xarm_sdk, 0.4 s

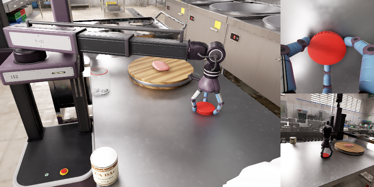R 455 751 17, 0 0 -100, -4 100 0, 79, tips 0 -48 146, 41 24 146, -40 23 146. Camera 1130 309 529, -84 19 -51, 22 98 0
arm.set_servo_cartesian([455.1, 751.0, 16.9, -180.0, 0.0, -177.5])
arm.set_gripper_position(472)
arm.move_thumb(0.0, -48.1, 146.3)
arm.move_index(41.3, 24.0, 146.2)
arm.move_middle(-40.0, 23.4, 146.1)

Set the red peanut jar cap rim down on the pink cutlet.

arm.set_servo_cartesian([454.9, 751.0, 61.1, -179.9, 0.0, -177.5])
arm.set_gripper_position(383)
arm.move_thumb(0.0, -36.9, 144.6)
arm.move_index(27.1, 15.3, 144.2)
arm.move_middle(-25.4, 14.2, 143.5)
